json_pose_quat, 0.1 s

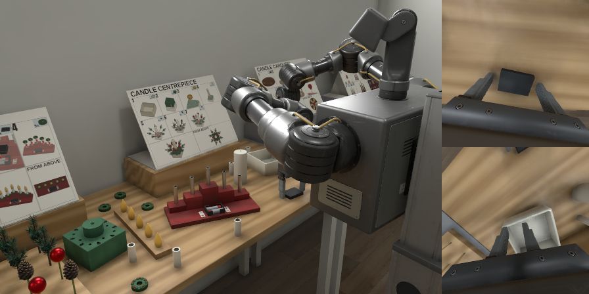R 559 -181 891, 0 1 -100, 28 96 0, 30. L 404 -63 796, 0 0 -100, -4 -100 0, 90. Base. Camera -416 854 1432, 75 -55 -36, -60 -80 -2
{"right": {"position": [0.559, -0.181, 0.891], "rotation": [0.002, -0.143, -0.990, -0.003], "gripper": 0.030}, "left": {"position": [0.404, -0.063, 0.796], "rotation": [0.000, -1.000, 0.018, 0.000], "gripper": 0.090}, "base": [0.000, 0.000, 0.000]}

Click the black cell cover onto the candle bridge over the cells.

{"left": {"position": [0.404, -0.063, 0.795], "gripper": 0.050}}
